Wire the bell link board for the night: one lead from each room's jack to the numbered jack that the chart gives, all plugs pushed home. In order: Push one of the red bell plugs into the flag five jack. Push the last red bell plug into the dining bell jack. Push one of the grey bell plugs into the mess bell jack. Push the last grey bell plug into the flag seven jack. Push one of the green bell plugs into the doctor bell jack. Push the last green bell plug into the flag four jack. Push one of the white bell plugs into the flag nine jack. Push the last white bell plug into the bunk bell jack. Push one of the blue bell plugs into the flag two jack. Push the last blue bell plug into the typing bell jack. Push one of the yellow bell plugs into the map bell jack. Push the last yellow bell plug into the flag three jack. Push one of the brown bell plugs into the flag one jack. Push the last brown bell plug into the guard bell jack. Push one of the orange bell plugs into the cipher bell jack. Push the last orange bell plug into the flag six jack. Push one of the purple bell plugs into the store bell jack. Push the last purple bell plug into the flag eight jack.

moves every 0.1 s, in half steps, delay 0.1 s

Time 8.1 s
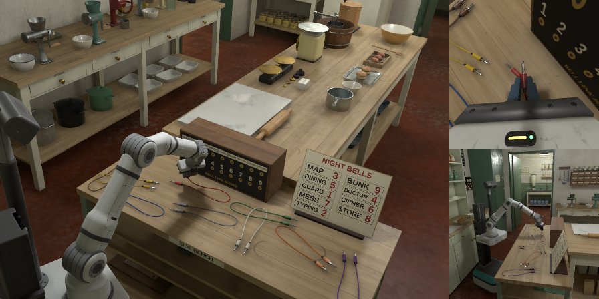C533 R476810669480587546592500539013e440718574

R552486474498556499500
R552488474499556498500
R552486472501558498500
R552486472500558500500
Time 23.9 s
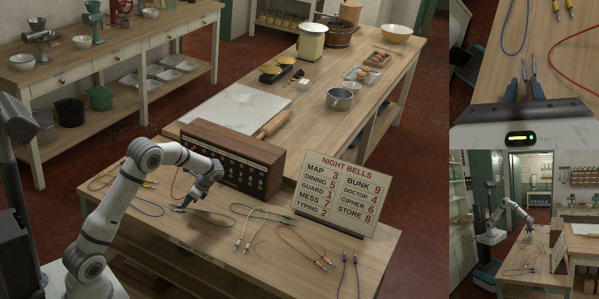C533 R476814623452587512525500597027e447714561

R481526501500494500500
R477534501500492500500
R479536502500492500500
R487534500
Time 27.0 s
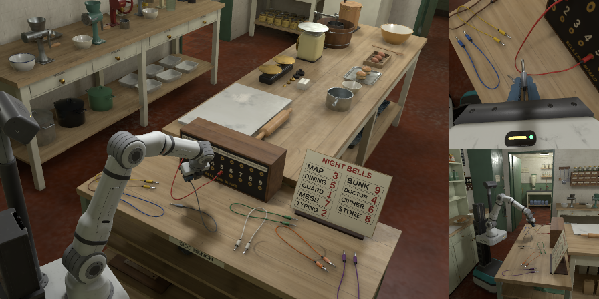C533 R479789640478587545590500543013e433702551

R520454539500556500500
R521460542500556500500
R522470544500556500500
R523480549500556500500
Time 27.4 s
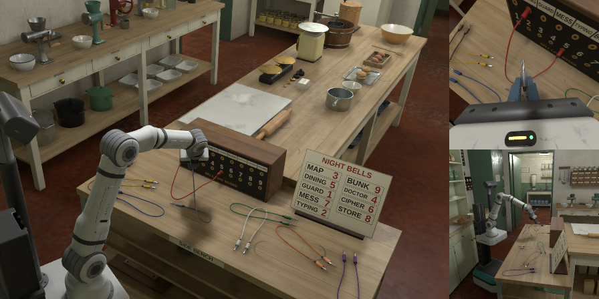C533 R483781649498587550600500504013e429701551

R526490552500556500500
R529504557498556499500
R528514559498554499500
R526520554500546500500
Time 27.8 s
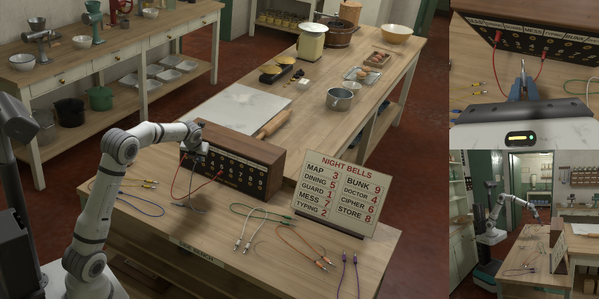C533 R489781660517587546594500465013e429704559

R524522545502536499500
R521524535501524498500
R516528530500514500500
R515530527
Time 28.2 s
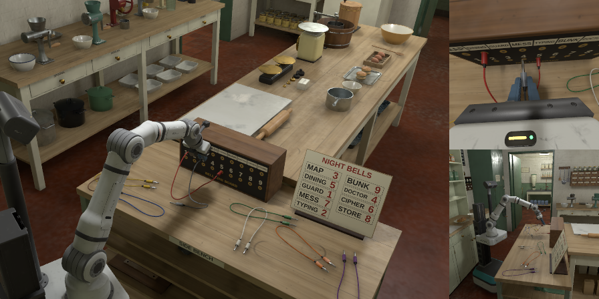C533 R493786669526587542585500448013e432710567

R512530522
R509518513
hold
hold
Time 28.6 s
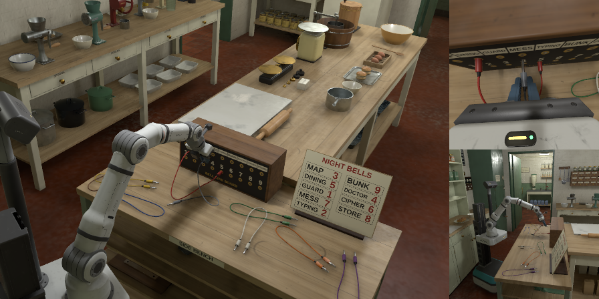C533 R495790672526587542585500447013e434713571

R499500498
hold
hold
hold
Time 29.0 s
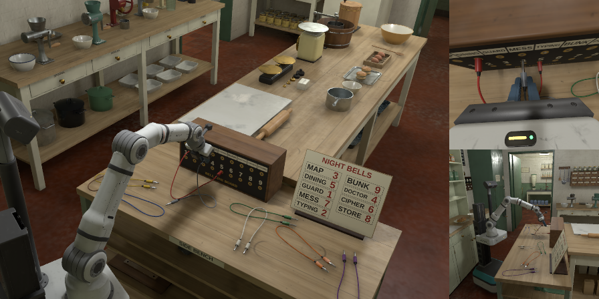C533 R495790672526587542585500447013e434713571

R505500506
R507502512
R510502516
R510500516
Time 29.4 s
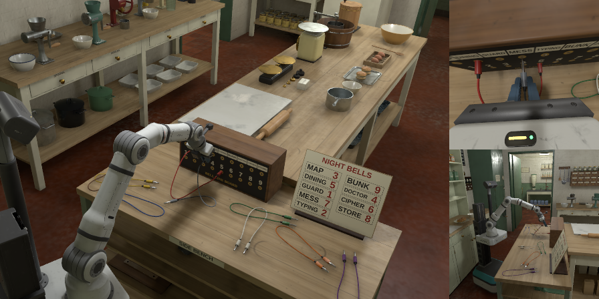C533 R497791674526587542585500447013e435714572

R511498518
R515500525
R515504525
R517500528
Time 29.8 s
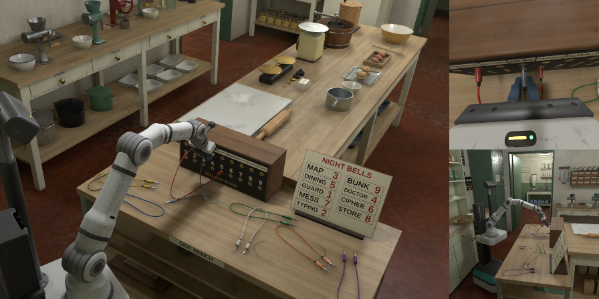C533 R499790677526587542585500447013e436717575

R518500530
R523500536
R517502528
hold
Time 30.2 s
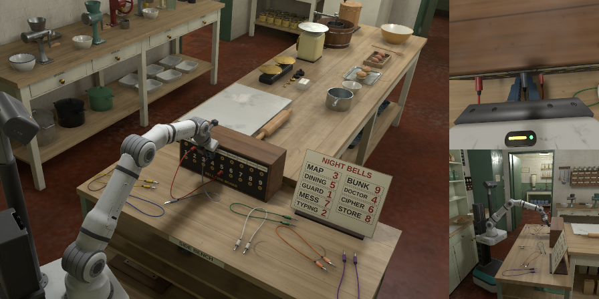C533 R501790681525588540585500447013e439722579

hold
hold
hold
hold
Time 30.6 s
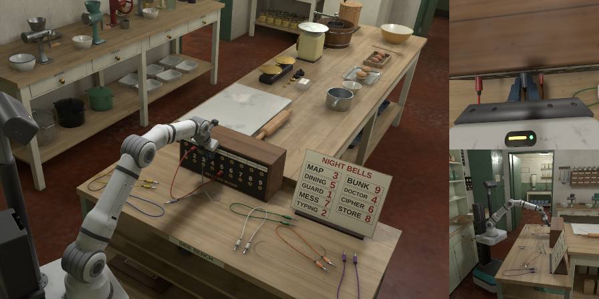C533 R501790681525588540585500447013e439722579

hold
R505500510505500497514
R503500503
R501500502
R500498500
R495480494
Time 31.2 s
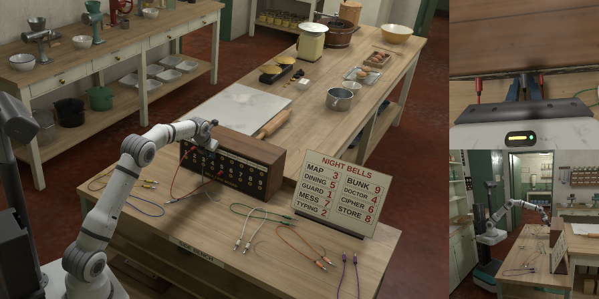C533 R501791681526587542585500447027e439721578

R490460484
R477454464
R461460442
R439466423500508500500
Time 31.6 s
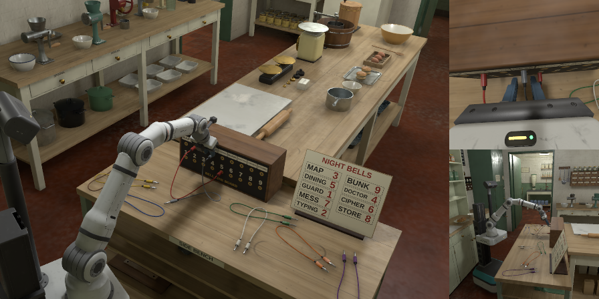C533 R498783676526587542585500447027e434713571

R423476414500518500500
R415490414498526499500
R414510418498532499500
R418540425498536499500
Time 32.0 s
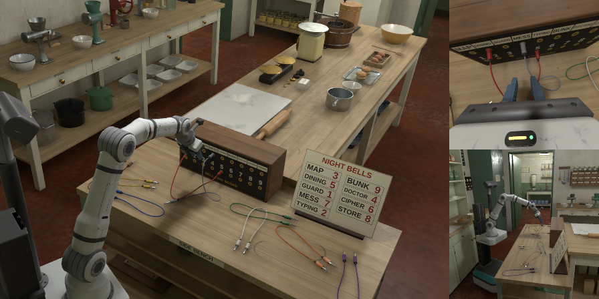C533 R482779658532587539577500436027e420700555

R426566432498536501500
R436586441498534501500
R443594447500534500500
R449594453500530500500
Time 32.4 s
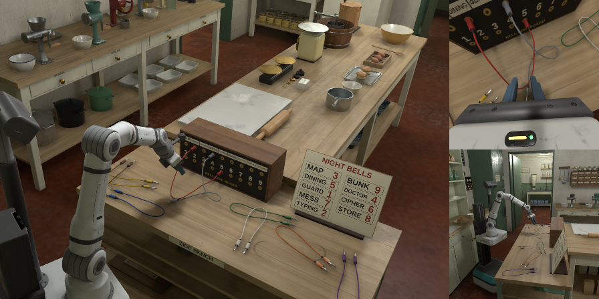C533 R467794645541587529558500419027e414698552

R459588463500524500500
R477574479499514502500
R490558491499506502500
R499532498
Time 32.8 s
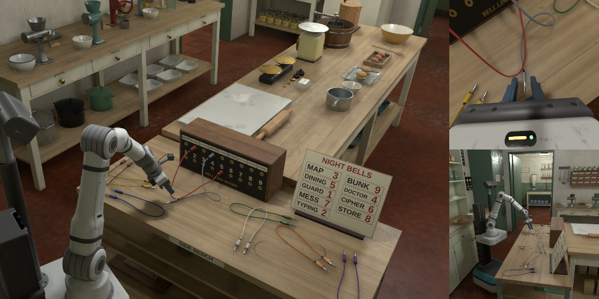C533 R460811639544587523546500411027e414700558

hold
hold
hold
R500488500500490500500
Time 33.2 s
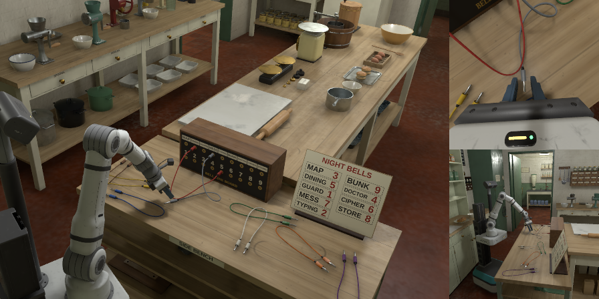C533 R460814639544587523546500411027e414701559

R502476501500480500500
R504460501500466500500
R503450503500456500500
R503444503500450500500
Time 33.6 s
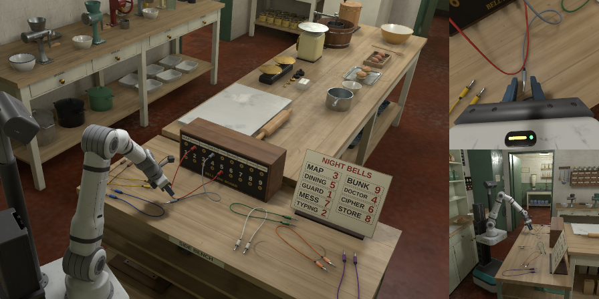C533 R460808639539587530561500421027e414698551

R501442502500450500500
R503444503500450500500
R503444503500450500500
R503442503500448500500
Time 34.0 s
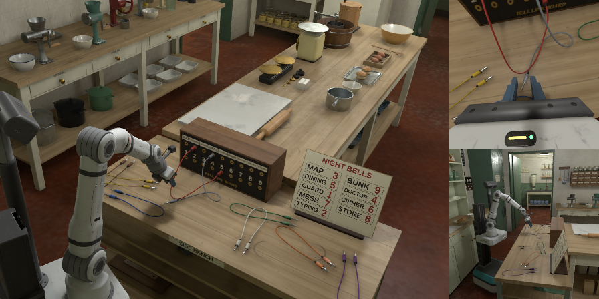C533 R461796639526587542585500447027e413695542

R503440503500444500500
R501438502502442501500
R501436504502442501500
R501440504502442501500
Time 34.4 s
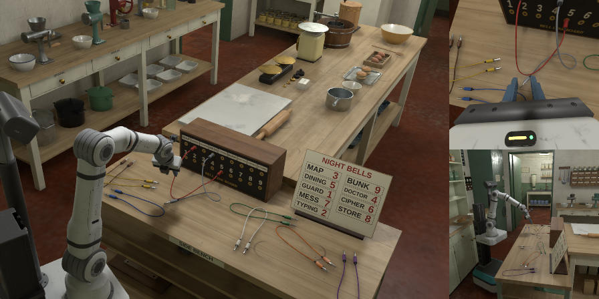C533 R461783640508587549599500484027e414694537

R503450503500442500500
R504460501500442500500
R504466501500442500500
R502476501500444500500
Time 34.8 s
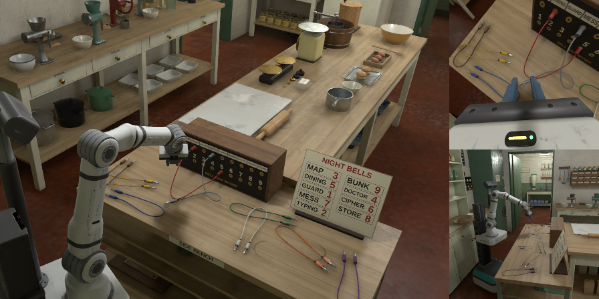C533 R462773640487587548597500526027e418695540

R504486501500444500500
R502496501502444501500
R504504501502444501500
R504514499500444500500
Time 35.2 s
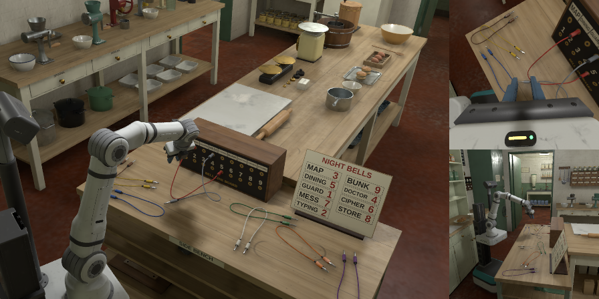C533 R463771640469587539578500563027e425699547

R504524499500444500500
R504534499500444500500
R504542499500444500500
R504550499499444502500
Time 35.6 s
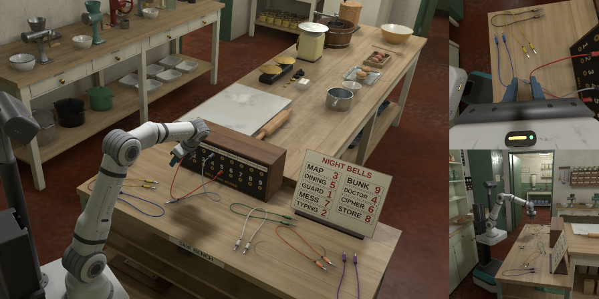C533 R464775640457587525551500586027e431703554

R504558499500444500500
R504562499500444500500
R504562499500444500500
R506564500500444500500
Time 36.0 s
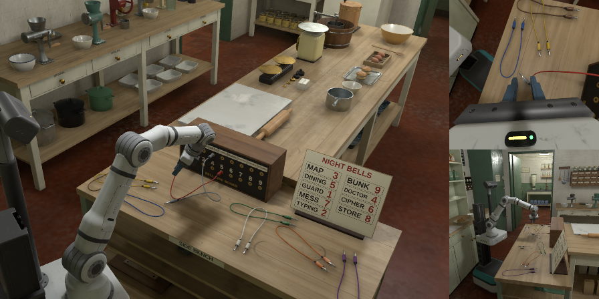C533 R465789640450587503507500600027e440714568

R507564498500444500500
R504566501502446501500
R503572505502448501500
R503570509501462498500
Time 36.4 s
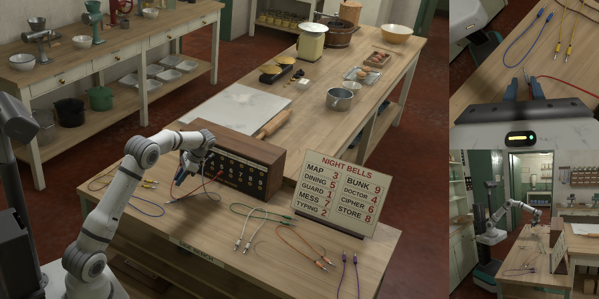C533 R466802640453586484467500594027e444724578

R499560516501480498500
R498540514
R500518508500500500500
hold
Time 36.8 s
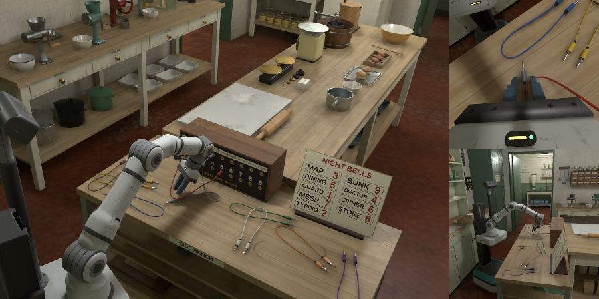C533 R466814643456587477454500589027e445729583

hold
hold
hold
R488514492500500500496
R474528484
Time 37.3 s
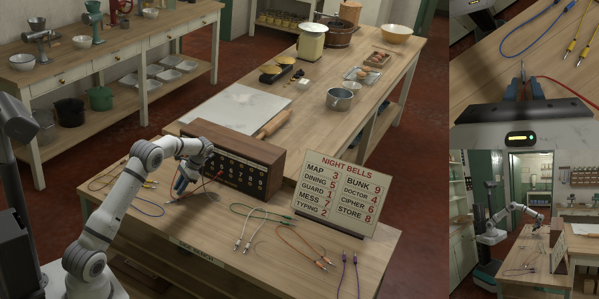C533 R466814643456587477454500589027e444729583

R468534480
R474534484
R484534491
R497532497
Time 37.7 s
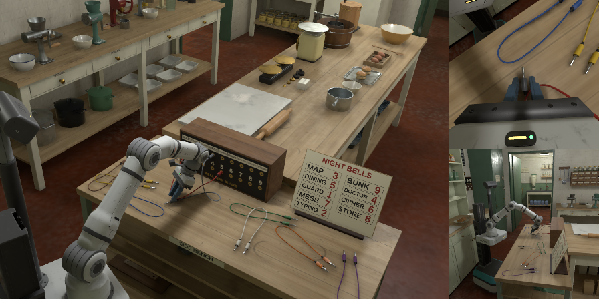C533 R460821639456587477454500589023e442727583

R513520506
R524510511
R518506510
R508504502
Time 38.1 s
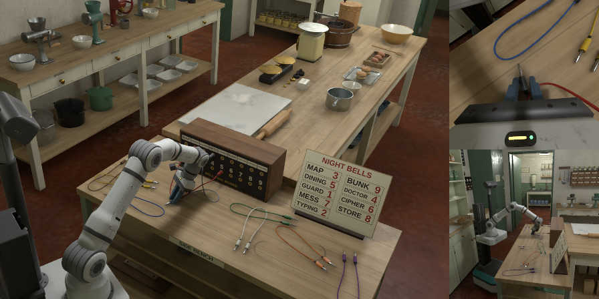C533 R462825640456587477454500589023e444730584

R504504501
hold
hold
hold
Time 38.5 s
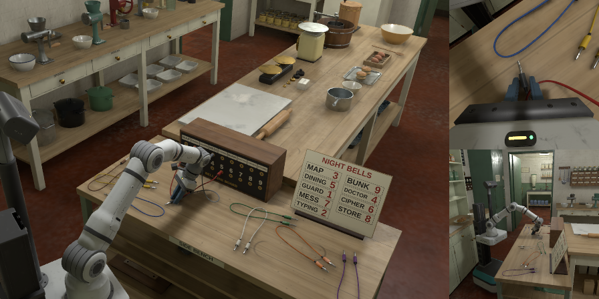C533 R463825641455586477454500589023e445731585

hold
hold
R502502501501500498478
hold
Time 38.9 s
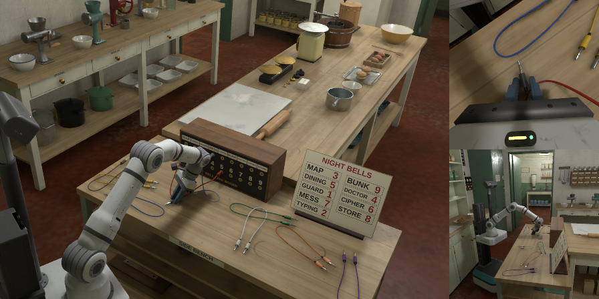C533 R463825641455586477454500589023e445731585

hold
hold
hold
hold
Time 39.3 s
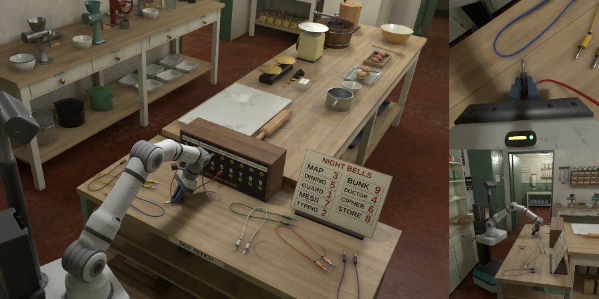C533 R463825641456587477454500589013e445731585

hold
hold
hold
hold
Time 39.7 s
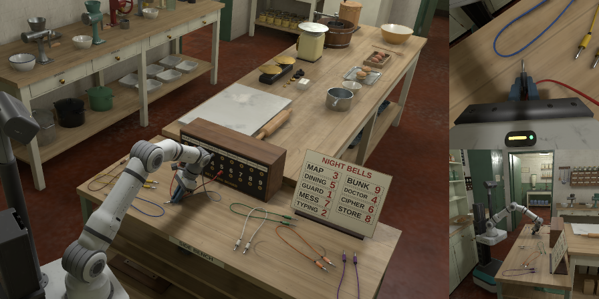C533 R463825641456587477454500589013e445731585

hold
hold
hold
hold
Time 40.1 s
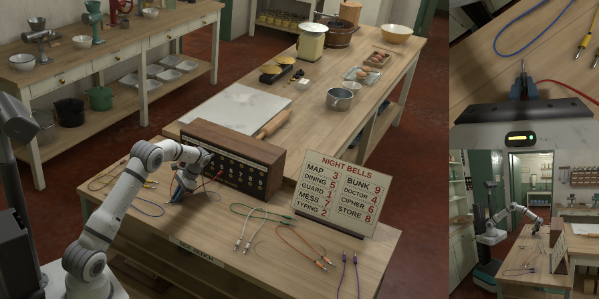C533 R463825641456587477454500589013e445731585

hold
R499480498
R498458491
R500446479500508500500
R508452467500520500500
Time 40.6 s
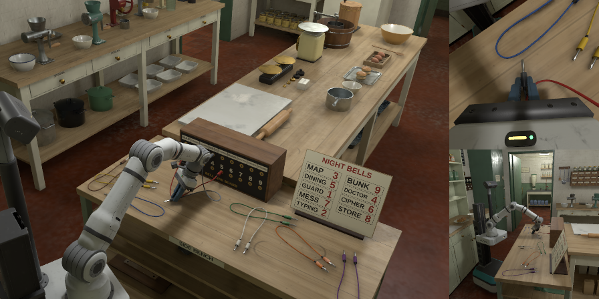C533 R463820639456587478455500589013e443727581

R523474457500538500500
R537496453499550502500
R543504454499556502500
R541500462498558499500
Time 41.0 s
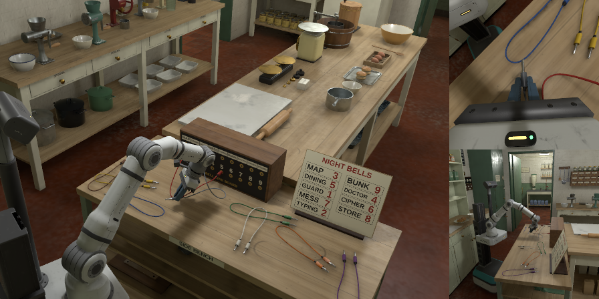C533 R469816630451586491482500598013e447719571

R536486471499558498500
R533474481500558500500
R530462490500558500500
R528452498500558500500
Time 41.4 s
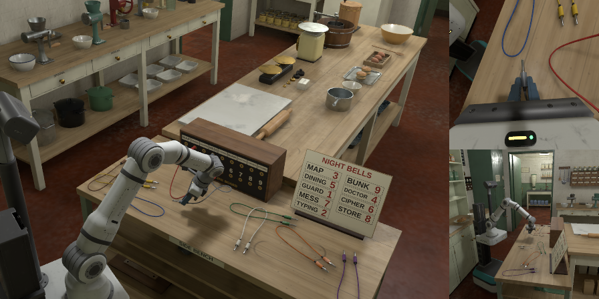C533 R476812625451587513525500597013e447713561

R525446507500558500500
R526448512500558500500
R533456516498558499500
R540468518500558500500
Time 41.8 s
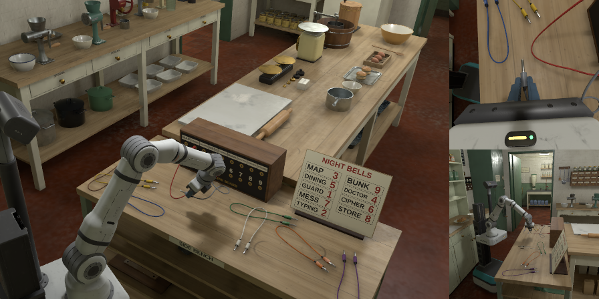C533 R482801627461587531563500578013e442707553

R546480522500558500500
R549488525500558500500
R553494526500558500500
R557500525501558498500
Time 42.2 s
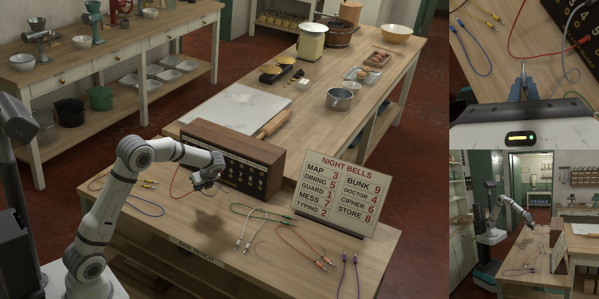C533 R492797631477587544590501545013e441706551

R559506526499558498500
R561510527498558499500
R562512529500558500500
R564512530501558498500
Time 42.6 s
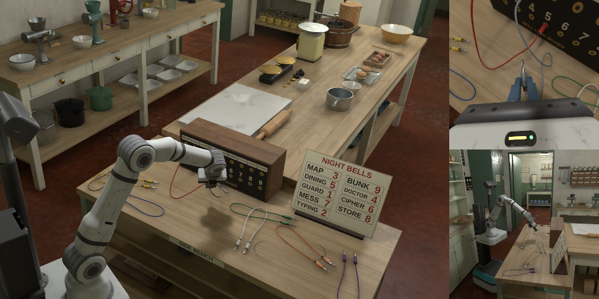C533 R505799637498587549600501504013e443707554

R563514527501558498500
R563514527500556500500
R557514527500548500500
R548516527501540498500
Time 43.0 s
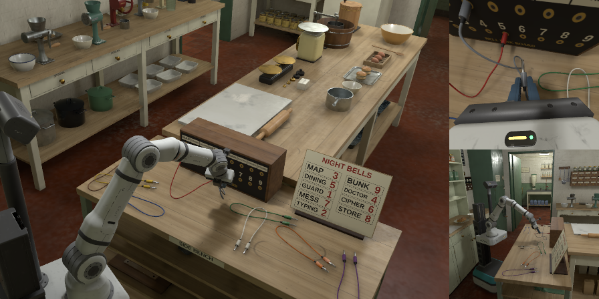C533 R518802643518587547593501464013e446712559

R536520525501528498500
R529524528500516500500
R523526528500508500500
R517526526
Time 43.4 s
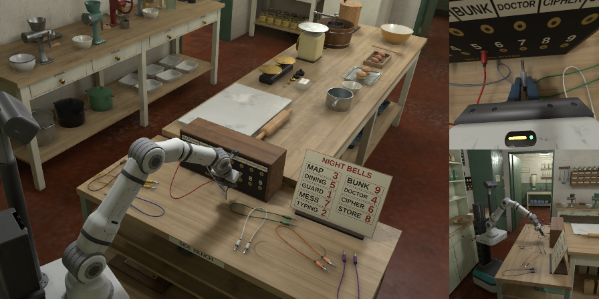C533 R525805648526587543586500448013e449716564

R510516516
hold
hold
R498498499
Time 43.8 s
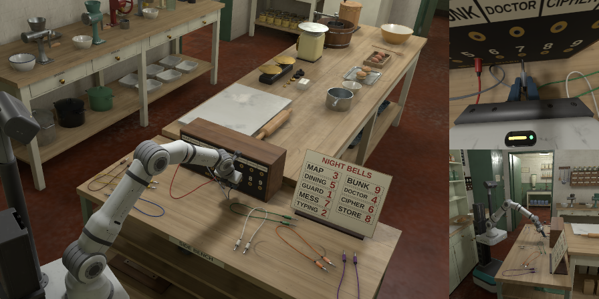C533 R527809652526586543585500447013e451720567

hold
R503500505
R507500511498500501500
R510500516
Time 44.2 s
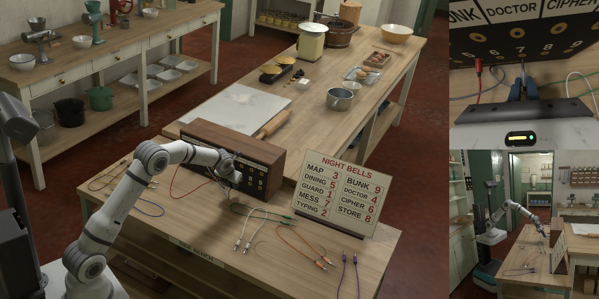C533 R528809653526587542585500447013e452721568

R509498517
R511498518
R514500523
R515502525
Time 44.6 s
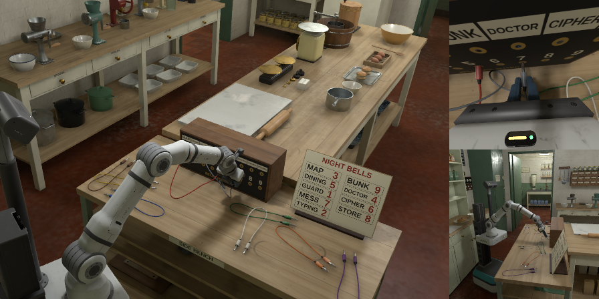C533 R530809657526587542585500447013e454724570

R517502528
R517502528
R519502533
R514502523
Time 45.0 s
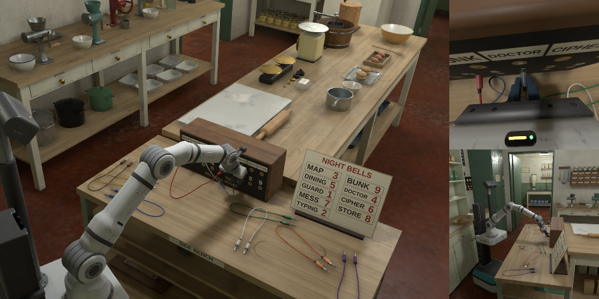C533 R533809660525588540585500447013e456729573

hold
hold
R505502510505500497514
R501500502
hold
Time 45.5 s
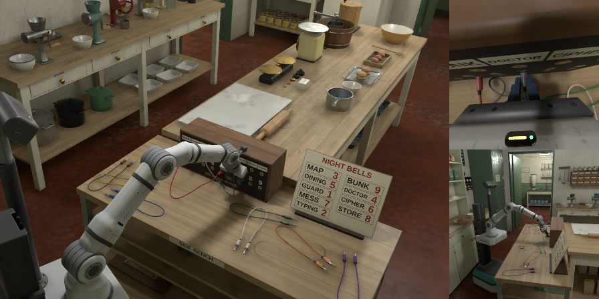C533 R533809661525588541585500447016e456728573

R499496498
R494476492
R491458483
R479444460
